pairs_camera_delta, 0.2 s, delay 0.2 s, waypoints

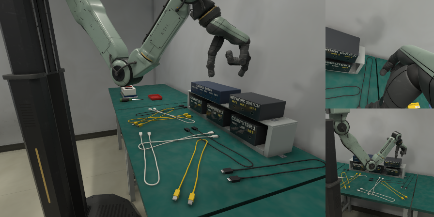R 210 -118 596, 2 93 38, 99 2 -11, 50, tips 20 7 149, 20 99 148, 8 52 90, -14 48 80. Base. Camera 1211, -2 -95 -30

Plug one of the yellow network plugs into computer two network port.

position x=-13 y=+22 z=+98 rotation rx=+2.3 ry=+4.3 rz=+1.1 grip=-23 thumb thumb_x=+2 thumb_y=+16 thumb_z=-20 index index_x=+3 index_y=-16 index_z=-17 middle middle_x=+0 middle_y=+0 middle_z=+1 ring ring_x=+0 ring_y=+0 ring_z=+0 | base forward=+0 left=+0 turn_left=+0.0
